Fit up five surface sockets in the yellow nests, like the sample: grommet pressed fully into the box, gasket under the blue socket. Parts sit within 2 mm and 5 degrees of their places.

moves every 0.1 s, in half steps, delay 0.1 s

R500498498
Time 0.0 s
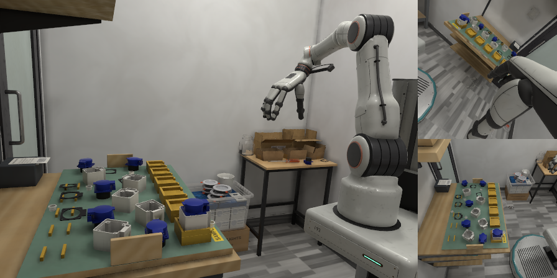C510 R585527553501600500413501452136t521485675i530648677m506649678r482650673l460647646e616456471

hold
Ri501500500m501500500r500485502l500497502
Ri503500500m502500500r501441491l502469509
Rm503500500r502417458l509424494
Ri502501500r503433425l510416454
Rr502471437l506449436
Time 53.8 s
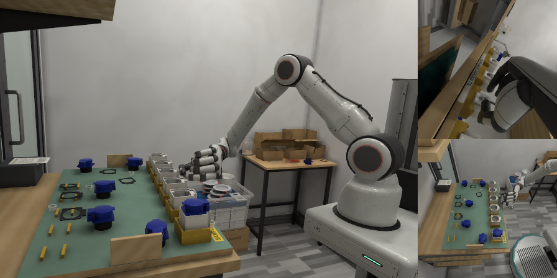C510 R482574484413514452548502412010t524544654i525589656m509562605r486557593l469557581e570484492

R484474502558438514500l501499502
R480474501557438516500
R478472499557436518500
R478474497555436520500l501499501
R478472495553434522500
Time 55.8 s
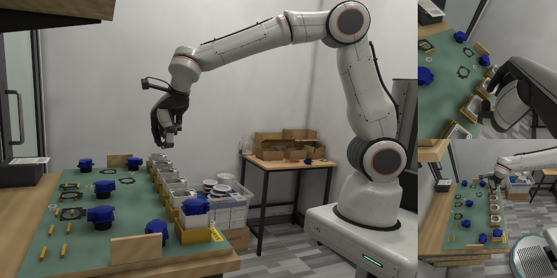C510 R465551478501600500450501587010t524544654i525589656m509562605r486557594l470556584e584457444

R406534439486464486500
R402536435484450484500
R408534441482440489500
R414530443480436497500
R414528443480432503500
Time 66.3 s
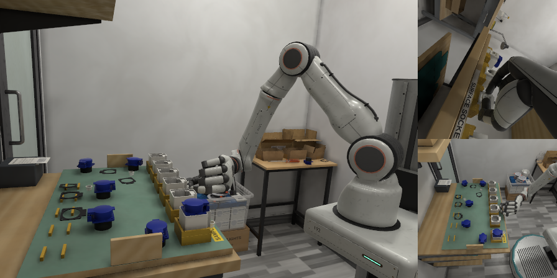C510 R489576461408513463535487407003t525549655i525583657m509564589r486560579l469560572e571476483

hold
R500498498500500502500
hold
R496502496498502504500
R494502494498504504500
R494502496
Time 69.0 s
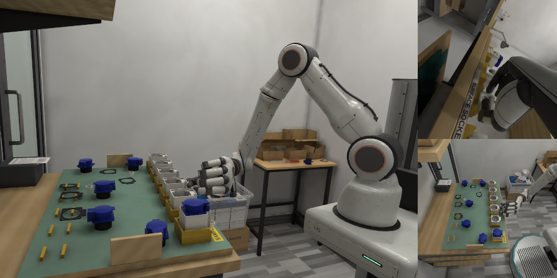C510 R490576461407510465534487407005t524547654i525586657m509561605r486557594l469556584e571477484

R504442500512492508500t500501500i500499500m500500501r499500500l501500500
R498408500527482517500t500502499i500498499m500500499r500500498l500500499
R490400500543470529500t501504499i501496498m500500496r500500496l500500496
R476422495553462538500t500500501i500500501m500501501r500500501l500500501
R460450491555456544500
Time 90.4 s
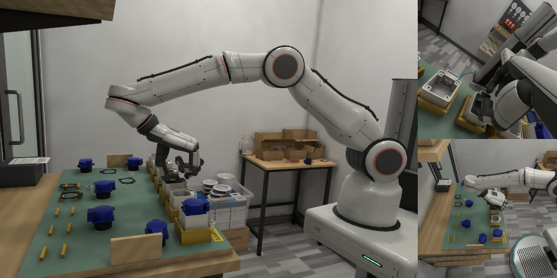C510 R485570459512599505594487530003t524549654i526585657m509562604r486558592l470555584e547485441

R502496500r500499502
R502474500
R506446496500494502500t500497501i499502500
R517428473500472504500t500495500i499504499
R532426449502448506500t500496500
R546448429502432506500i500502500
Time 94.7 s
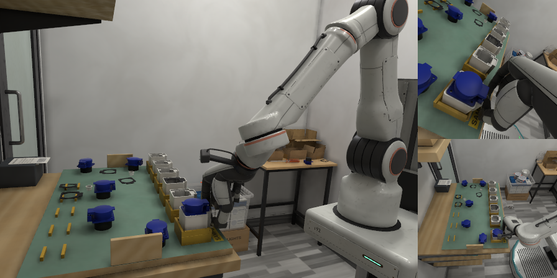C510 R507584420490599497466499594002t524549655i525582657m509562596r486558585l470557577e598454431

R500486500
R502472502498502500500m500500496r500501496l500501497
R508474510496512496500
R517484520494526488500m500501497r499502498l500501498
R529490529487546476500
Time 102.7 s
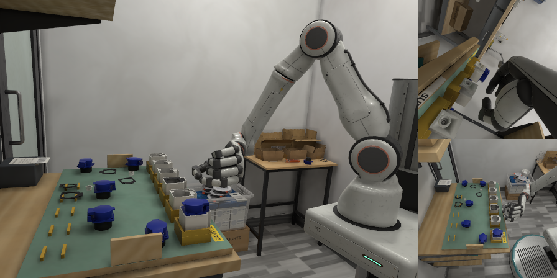C510 R494560444420513441560511421003t524549654i525585657m509562605r486557594l470556584e579464469

R434488554545442521500i500500499
R436494552545442523500i500500499
R435496550545442525500
R437494548545444527500
R437494548545444527500
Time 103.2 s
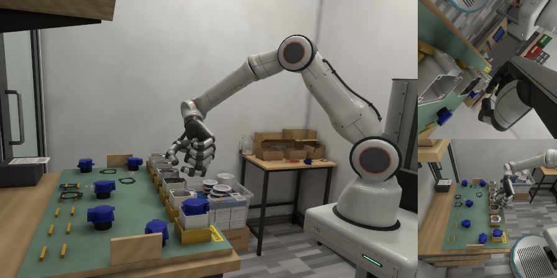C510 R479559457457530415583550475003t524549655i525585656m509562605r486557594l470556584e563476472

R435492548545444529500
R433492546545442531500
R433492544547440531500
R431492544547440533500
R433492542547440533500
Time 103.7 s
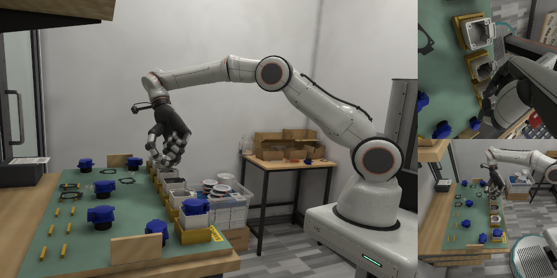C510 R463558470493559420561566544003t524549655i525585656m509562605r486557594l470556584e547492468

R435490544547438533500
R435490542547436533500
R437492542547438533500
R441492540547440533500
R451498533545444531500
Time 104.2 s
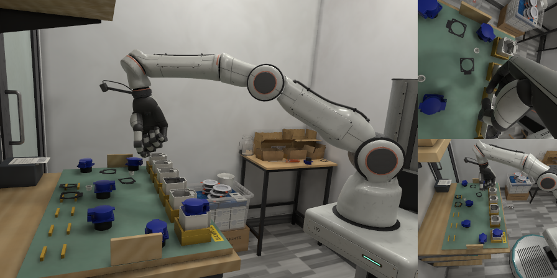C510 R447558484512587453503547588003t524549655i525585656m509562605r486557594l470556584e544493460

R459508525543448529500
R467520517539452527500
R474538511539454525500
R484556506537458523500
R492570500529466519500
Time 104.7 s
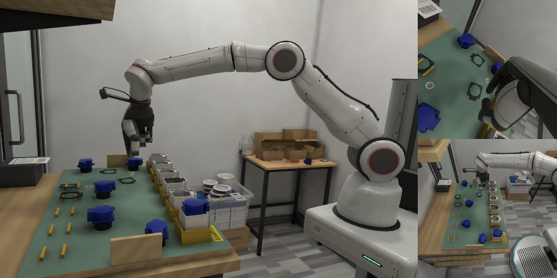C510 R438565491507599487458515590003t524549655i525585656m509562605r486557594l470556584e552481454

R500572496518476513500
R504566494510486508500
R504552494506494506500
R504528498
R502508498
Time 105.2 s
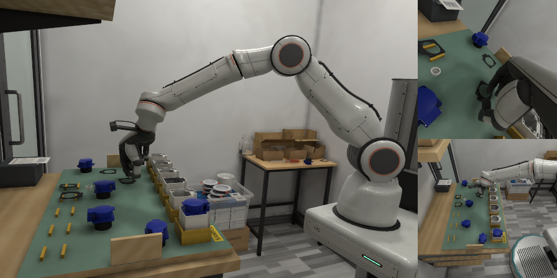C510 R437582491500600501443500582003t524549655i525585656m509562605r486557594l470556584e554478451

hold
hold
R504516500
R504530500t500503500i500498500
R502524500t500505500i500495500
hold
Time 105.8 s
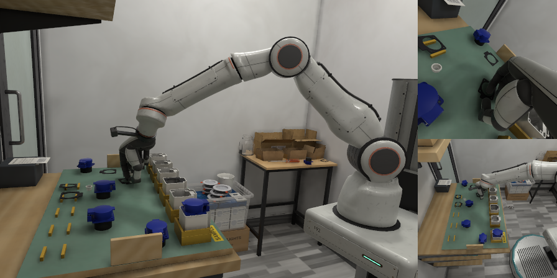C510 R437586491500600500443500582003t524549655i526585656m509562605r486557594l470556584e553479452

R504500498t500504500i500496501
Rt500500499i500499500r500500499
Rt501502497i501497498m500500496r500500496l500500497
Rl501500496
Rt500504498i500497499m500500495r500500496
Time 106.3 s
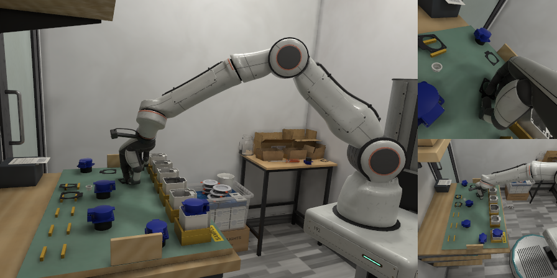C510 R437586491499600501444499583000t524552655i526581656m509562604r486557593l470556583e553479452

Rt500505499m500500495r499500496l501501496
Rr499500496
Rm500500496r500501496l500501497
R502496500m500500496r500501496l500501497
R502474500500498498500
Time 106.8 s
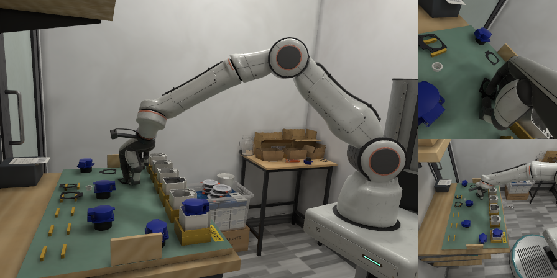C510 R437586491500600501443499582000t524552655i526581656m509562596r486557585l470557577e553479452

R504448500500496496500m500501496r500501497l500501498
R508432500496486488500
R514434500491474478500i501496498r499502498
R520444497487462474500
R528460495485456474500
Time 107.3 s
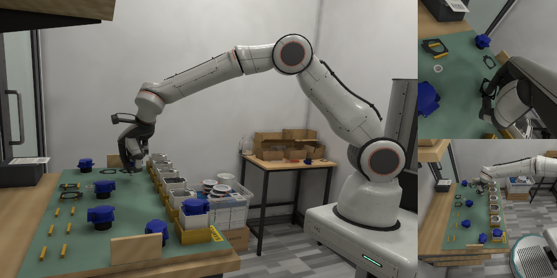C510 R440573491511599498433509574000t524552655i526582657m509563591r486559582l469558574e556476453

R538472493483448478500
R550478492481442483500
R562482490482440489500
R568486488484438498500
R570488486484440506500
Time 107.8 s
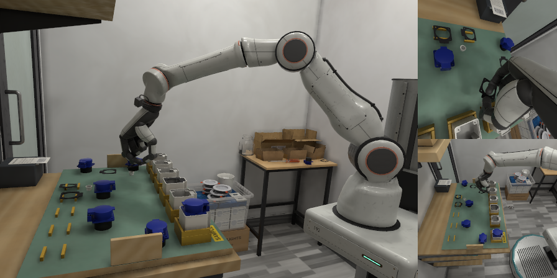C510 R451567489530595496411529535000t524552655i526582657m509563591r485559581l469559574e561473457

R576488486488442512500
R582490486491444518500
R582494486495452520500
R578506488499460520500
R560512490498472516500
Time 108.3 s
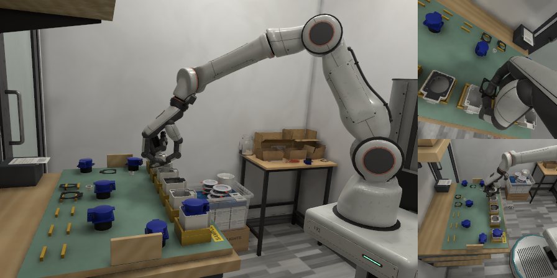C510 R472566485516599503404517478000t524552655i526582657m509563591r485559581l469559574e582459457

R530508495498488508500
hold
hold
hold
hold
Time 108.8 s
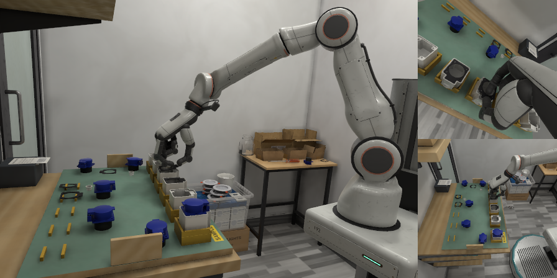C510 R477567484510599504405511470000t524552655i526582657m509563591r485559581l469559574e585458456

hold
R502498498
hold
R502498498
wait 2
R504506500498500504500
R504514500498500506500
R504512500500500506500
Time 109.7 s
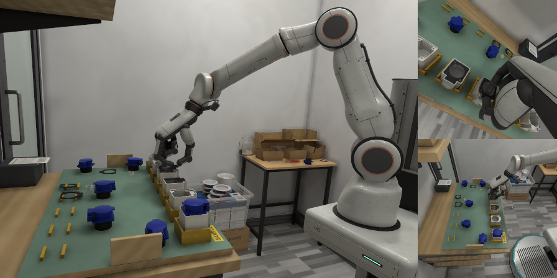C510 R477569484509600503405510469000t524552655i526582657m509563591r485559581l469559574e586458457

R500504500500500504500
R498500500
R496500498
R498500498500500502500
R502502498498500504500t501503499
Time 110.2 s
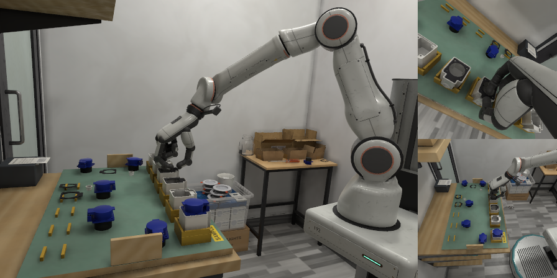C510 R476570484507600503405507469000t524552655i526582657m509563591r485559581l469559574e585458457

Rt500501500i500499500
Rt500499500i500501500
Rt500499500i500502500
Rt500497500i500503500
Rt500497500i499503500m500499506r500499503l500499502
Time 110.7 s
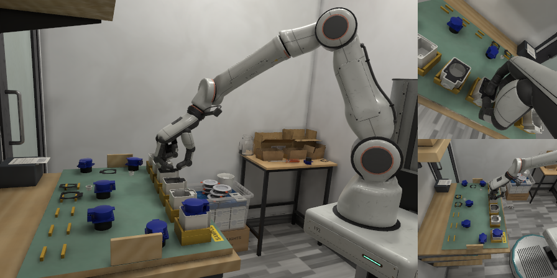C510 R476570484505600502405506469001t524551655i526583657m509563591r485559581l469559574e586458457

Rm500498510l499500504
Rm500499510r500498508l501498507
Rm499500507
Rr500499506l501500503
Rm500500503l500500502
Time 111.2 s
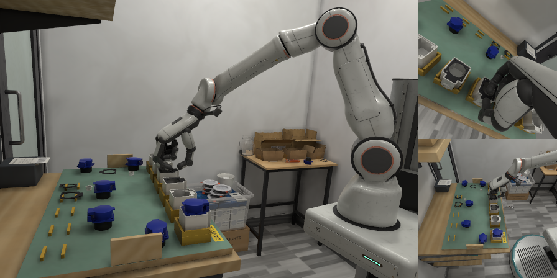C510 R476570484505600502405506469004t524548655i525586657m509561603r486557590l469556582e586458457

Rr500500503l500500502
hold
R502494500l501499501
R502470500l501499501
R500444500
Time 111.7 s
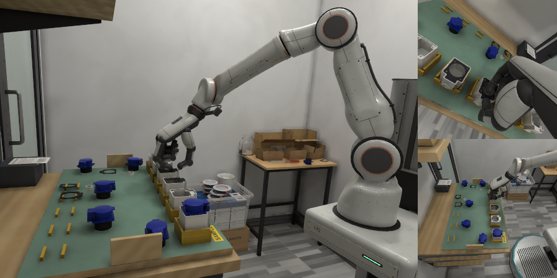C510 R477568484505600502405506469004t524548655i525586657m509561605r486557593l470556584e587458456

R500430500
R502434498
R502456500
hold
R502500500
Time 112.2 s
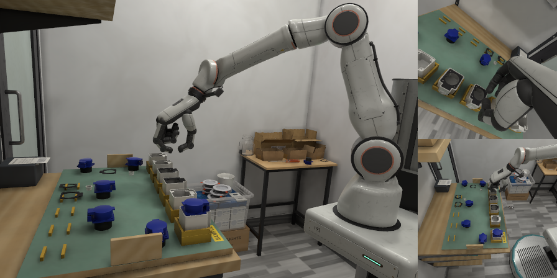C510 R477555484505600502405505470004t524548655i525586657m509561605r486557593l470556584e591456454

hold
R502498498
Rt500495505i500503505m499500506
Rt500478518i498524519m498507532
Rt500460521i500546521m498540561
Rt500448513i508549512m498572561
Rt498460502i506530501m500574534
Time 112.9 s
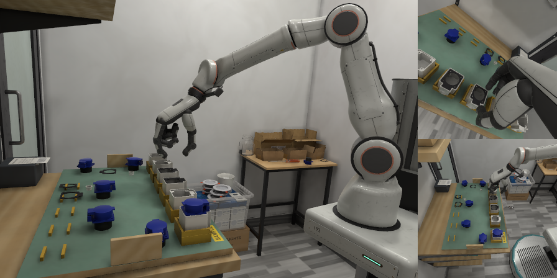C510 R477555484505600502405506469068t524516676i524625679m507585659r486557593l470556584e591456454

Rt497479497i507515497m502542507
Rt498492498i504506498m503520500
Rm502508500
hold
B500496500
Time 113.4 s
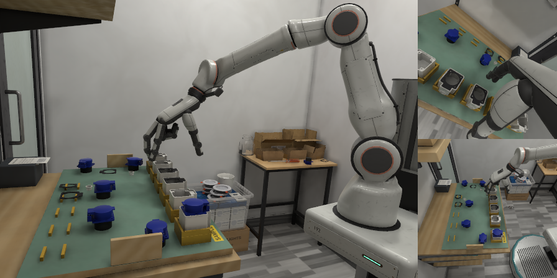C510 R477555484505600502405506469136t522484675i533644678m509648678r486557593l470556584e591456454

B500485500
B501471500
B501459500
B501449500
B501443500
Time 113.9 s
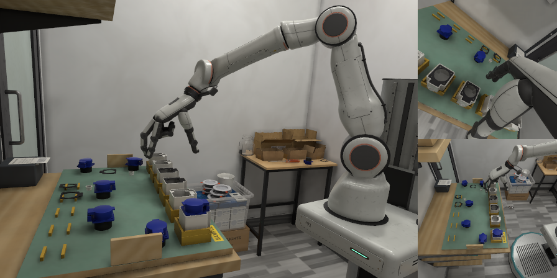C510 R470555495505600503405506470136t522484675i534644678m509649678r486557593l470556584e582456469

B501439500
B501437500
B501440499
B501446499
R502498498 B501455500
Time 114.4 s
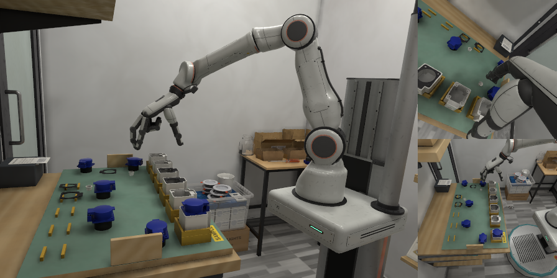C510 R453555524505600502405506470136t522484675i534644678m509649678r486557593l470556584e566456497

B501465500
B501477500
hold
hold
hold
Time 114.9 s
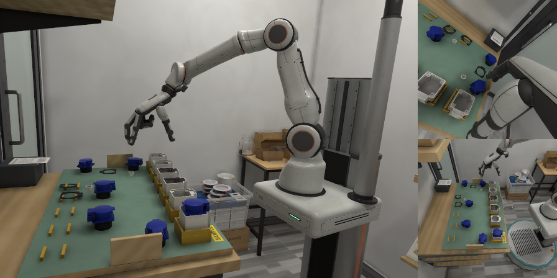C510 R447555536506600502405506470136t522484675i534644678m509649678r486557593l470556584e561456506

hold
hold
hold
hold
hold
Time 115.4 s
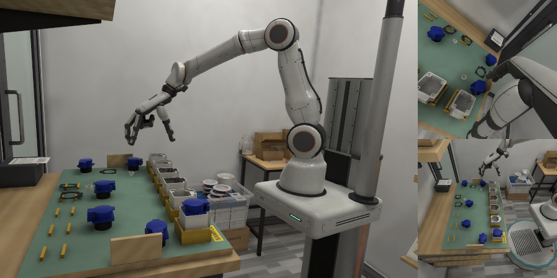C510 R447555535505600502405506470136t522484675i534644678m509649678r486557593l470556584e561456506

R478490491500504500500t500510502i500498500m500496500
R451484483500512502500t500515502i500493500m500490500
R421494472500522502500t499515501i500493499m500488500
R401508465500530502500t499511500m500488500
R393516463500534504500t500510500i500493499m500488500
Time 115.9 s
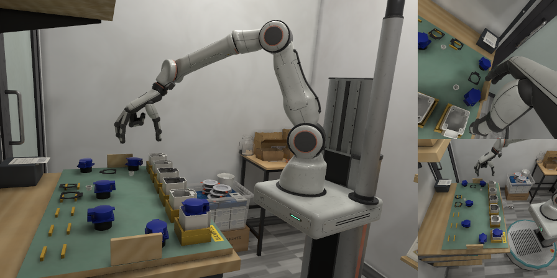C510 R434554531505600501402505481115t521500677i533635679m509637678r486557593l470556584e556458506

R395516463502538506500t500511500i500489500m500488500
R397514463502540508500t500511500i500489500m500488500
R397514463502538508500t500509500i500489500m500488500
R397518463502536508500t500509500i500489500m500488500
R393524461504534506500t500508500i500489500m500488500
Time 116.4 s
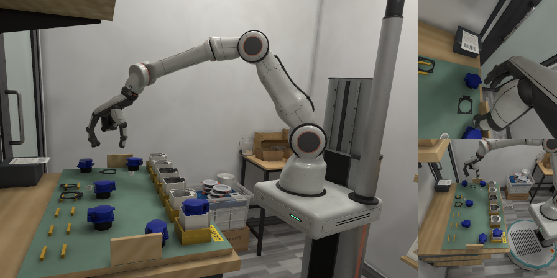C510 R402559521502600499402503520078t521517677i533617678m509615678r486557593l470556584e533470502

R413532469504528506500t500509500i500488500m500488500
R443540480504518506500t500509500i500490500m500495500
R474532491502508506500t500502500i500495500m500496500
Rt500503500i500497500
Rt500502499i500498499
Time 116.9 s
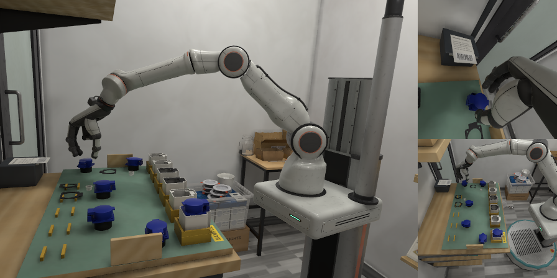C510 R388567516500600501406500534057t521526677i533605678m509605678r486557593l470556584e522480499

Rt500506499i500496499m500497499r500501496l501501497
Rt500501500i500499500m500499500r500501500l501500500
Ri501501500m500501500r500500501
Rl500499502
R502496500i500501500r500500501
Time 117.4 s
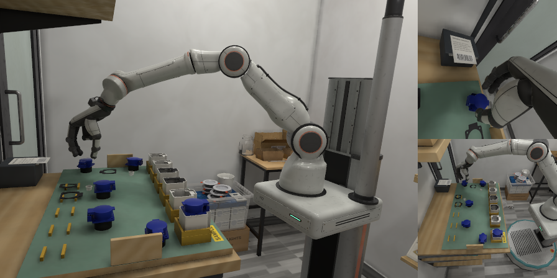C510 R388567516499600501406499534052t521529677i534603678m509603678r486557593l470556584e522480499

hold
hold
R502502500
R504520500
R504536500t500504500i500498500m500497500
